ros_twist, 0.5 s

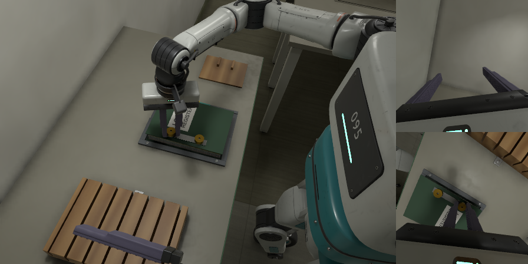R 476 -154 60, 0 0 -100, 96 27 0, 23. L 523 277 297, 99 -16 -4, -12 -89 44, 128. Base. Camera 379 325 735, 3 -59 -81, -99 -14 6

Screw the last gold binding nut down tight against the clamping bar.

right_twist: {linear: {x: 0.002, y: 0.001, z: 0.000}, angular: {x: 0.00, y: 0.00, z: -2.11}}
right_gripper: {position: 0.000}
left_twist: {linear: {x: 0.000, y: 0.000, z: 0.000}, angular: {x: 0.00, y: 0.00, z: 0.00}}
left_gripper: {position: 0.128}
cmd_vel: {linear: {x: 0.000, y: 0.000}, angular: {z: 0.000}}
